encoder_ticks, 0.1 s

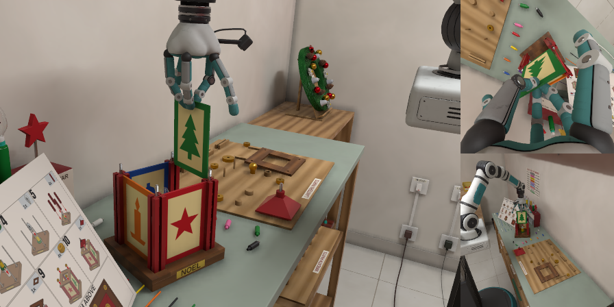R joints -34 35 88 1 57 -34, 554 339 323, -1 1 -100, 39 92 1, 0, tips 0 -7 145, 89 -29 145, 6 7 146, -6 7 146, -97 -32 142. Torso joints 830. Base. Camera 155 1086 526, 36 -87 -34, -91 -40 6
1662,2448,3046,2062,2696,1664,0,0,-7,145,89,-29,145,6,7,146,-6,7,146,-97,-32,142,830,0,0,2048

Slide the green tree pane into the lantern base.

1662,2448,3046,2061,2696,1664,14,-1,17,126,89,-29,145,-9,-11,129,8,-9,132,-100,-33,140,830,0,0,2048
